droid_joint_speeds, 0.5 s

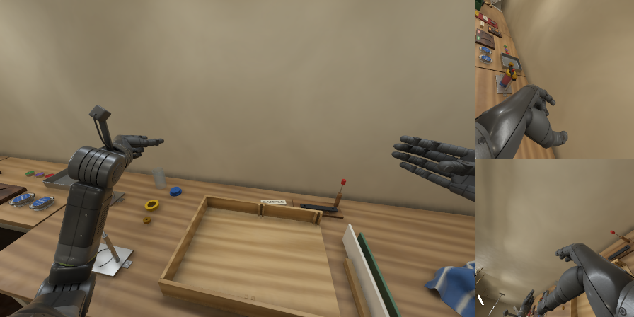R joints 47 42 -14 113 -83 49 -98, 452 -112 455, -14 98 15, 98 15 -11, 96, tips 15 -12 123, 21 106 124, 4 106 125, -13 107 122, -28 104 102. L joints 14 44 33 132 17 -87 109, 421 518 369, 97 -5 -22, -3 -100 7, 40, tips 15 -9 124, 15 -84 126, 6 -44 74, -10 -40 66, -22 -39 60. Torso joints 377. Base. Head 27 29. Camera 73 42 595, 78 39 -49, 45 -89 0

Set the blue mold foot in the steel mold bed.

[0.00, 0.00, 0.00, 0.00, 0.00, 0.00, 0.00, 0.00, 0.000, 0.000, 0.000, 0.000, 0.000, 0.000, 0.000, 0.000, 0.000, 0.000, 0.000, 0.000, 0.000, 0.000, 0.000, -0.18, -0.16, -0.35, -0.26, -0.60, -0.01, 0.17, 0.58, 0.000, 0.000, 0.000, 0.000, 0.000, 0.000, 0.000, 0.000, 0.000, 0.000, 0.000, 0.000, 0.000, 0.000, 0.000, 0.000, 0.000, 0.000, 0.000, 0.00, 0.00]
